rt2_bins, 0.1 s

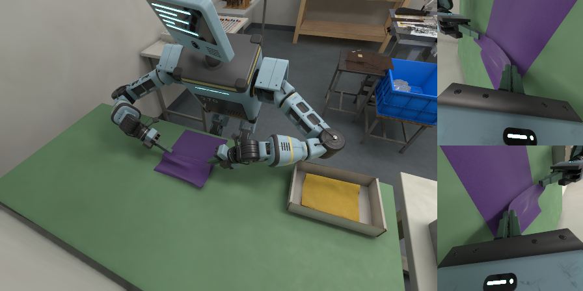R 438 -109 42, -7 79 -60, 10 61 79, 2. L 422 99 43, 7 -80 -60, -21 58 -79, 2. Base. Camera 903 394 751, -60 -31 -73, -41 91 -5

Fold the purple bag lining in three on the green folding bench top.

0 128 128 127 128 128 129 255 127 128 127 128 127 128 255 128 128 128
